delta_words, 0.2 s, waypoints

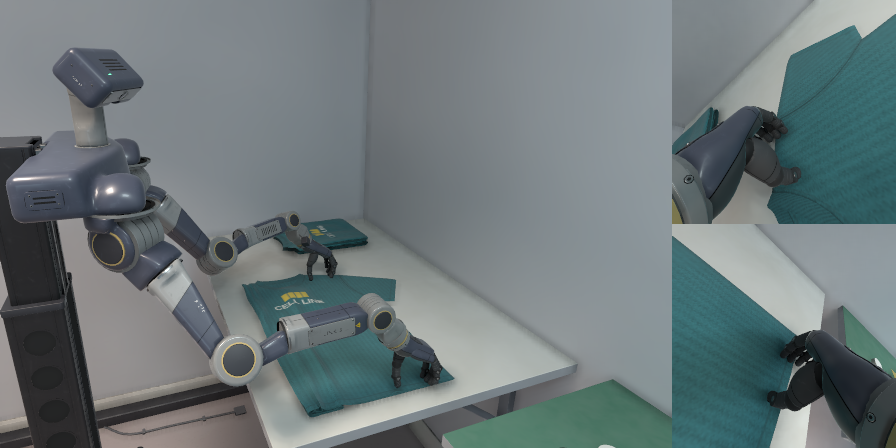R 189 708 946, 0 100 0, 92 0 39, 57, tips 15 10 125, 21 81 125, 4 82 125, -13 82 122, -27 83 109. L -42 708 1509, 0 100 0, -92 0 -39, 57, tips 15 -10 125, 21 -82 125, 4 -82 125, -13 -82 121, -28 -84 109. Base. Camera 1524, 0 32 95, 100 -1 0

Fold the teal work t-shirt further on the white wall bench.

R left 2 down 4 near 1 tipaway 0 close 8t500504500i500495500m500495500r500495500l500495500 L left 4 down 4 near 2 tipaway 0 close 8t500496500i500505500m500505500r500505500l500505500 B500500500
